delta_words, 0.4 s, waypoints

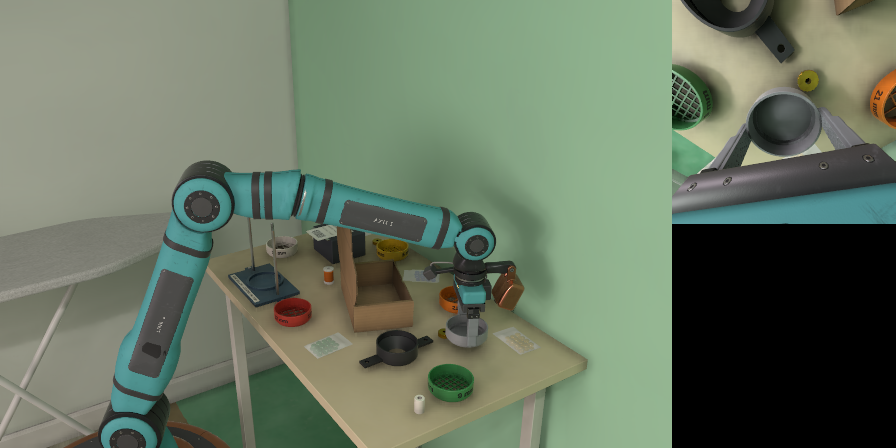R 262 819 1259, 0 100 1, -2 -1 100, 91. Camera 870, -1 41 91, 100 3 0

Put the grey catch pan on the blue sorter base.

R left 63 up 108 away 61 tipaway 0 close 6
